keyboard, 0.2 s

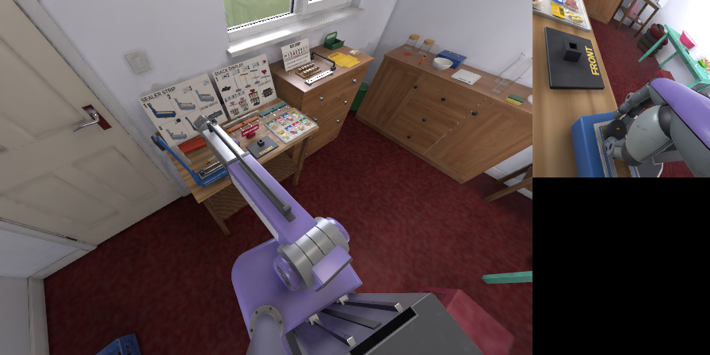R -175 741 643, 0 100 1, 99 1 -12, 26, tips 15 27 122, 24 68 123, 6 68 123, -8 31 78, -18 32 70. Base. Camera 831, 0 84 55, 100 0 0

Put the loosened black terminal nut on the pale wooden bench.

> q5 x8 thumb 1 10 -2 index -1 -1 -1 middle 0 -1 -1 ring 0 -1 -3 little 1 0 -1
